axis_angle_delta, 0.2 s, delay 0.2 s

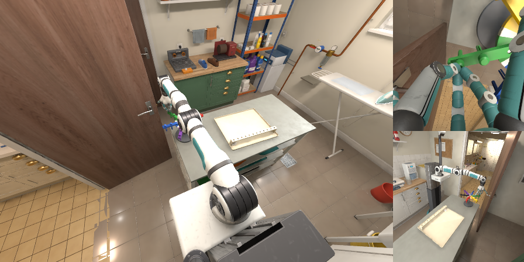R 831 46 222, 4 1 -100, -77 64 -2, 2, tips 0 -8 147, 113 -37 129, 6 6 149, -7 6 149, -112 -37 129. Base. Camera 15 158 933, 58 -25 -78, -39 -92 0

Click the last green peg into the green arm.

position: 0.0 -0.1 -0.5; gripper: 0.2; thumb: 0.0 1.7 -1.0; index: -0.6 0.2 0.5; middle: -1.4 -1.7 -1.0; ring: 1.4 -1.7 -1.0; little: 0.6 0.2 0.5
base: 0.0 0.0 0.0
